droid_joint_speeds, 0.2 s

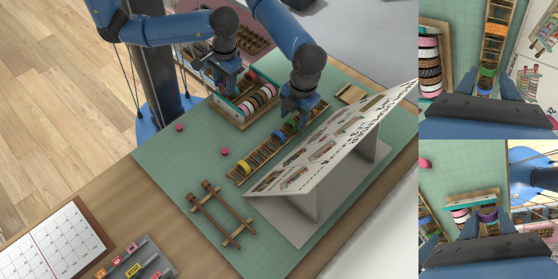R joints -32 -3 110 0 -107 -58, 360 -40 101, 0 -1 -100, -100 0 0, 42. L joints -20 29 60 0 -89 -70, 573 31 70, 0 0 -100, 100 -1 0, 52. Torso joints 769. Base. Camera 856 -507 832, -44 34 -83, 67 74 -5

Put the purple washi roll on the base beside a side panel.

[0.00, -0.01, -0.01, 0.00, 0.02, 0.00, 0.59, 0.00, -0.01, 0.02, 0.00, 0.00, 0.00, 0.45, 0.000, 0.000, 0.000, 0.00]
